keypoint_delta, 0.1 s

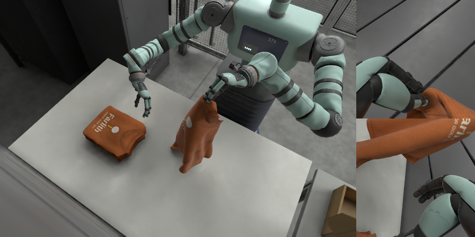R -138 826 561, -24 84 -48, 59 -27 -76, 67, tips 13 -1 104, 18 79 105, 3 79 106. L 95 544 411, -68 55 -49, 45 84 32, 0, tips 12 -30 105, 18 -42 106, 3 -44 107. Base. Camera 1028, 2 85 53, 100 -2 0

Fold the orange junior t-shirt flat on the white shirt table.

R503503500501502500492488488t500500500i500499500m500500500 L497497501502501497503501496t506459474i497527483m502516490 B500500500
